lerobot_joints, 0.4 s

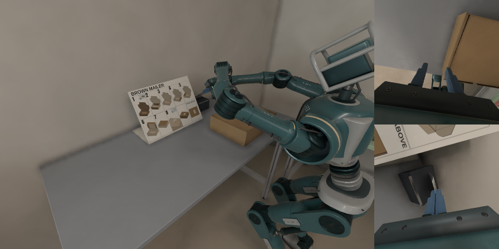R joints 105 -6 -117 40 -108 47 -26, 759 5 153, 84 -1 -55, 55 0 84, 0. L joints 124 40 -106 91 -58 102 -133, 440 203 190, -14 1 -99, -4 -100 0, 44. Torso joints 267. Base. Camera -80 896 624, 65 -56 -52, -66 -75 -2
{"right_j1.pos": 104.6, "right_j2.pos": -6.3, "right_j3.pos": -117.3, "right_j4.pos": 40.3, "right_j5.pos": -108.1, "right_j6.pos": 47.3, "right_j7.pos": -25.7, "right_grip.pos": 0, "left_j1.pos": 123.7, "left_j2.pos": 40.1, "left_j3.pos": -106.0, "left_j4.pos": 91.1, "left_j5.pos": -58.5, "left_j6.pos": 101.8, "left_j7.pos": -132.8, "left_grip.pos": 40, "t1.pos": 266.9, "forward.pos": 0.0, "left.pos": 0.0, "turn_left.pos": 0.0}

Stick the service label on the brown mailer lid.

{"right_j1.pos": 105.0, "right_j2.pos": -6.2, "right_j3.pos": -117.2, "right_j4.pos": 40.6, "right_j5.pos": -108.0, "right_j6.pos": 47.5, "right_j7.pos": -25.7, "right_grip.pos": 2, "left_j1.pos": 123.7, "left_j2.pos": 40.1, "left_j3.pos": -106.0, "left_j4.pos": 91.1, "left_j5.pos": -58.5, "left_j6.pos": 101.8, "left_j7.pos": -132.8, "left_grip.pos": 40, "t1.pos": 267.0, "forward.pos": 0.1, "left.pos": 0.0, "turn_left.pos": 0.0}
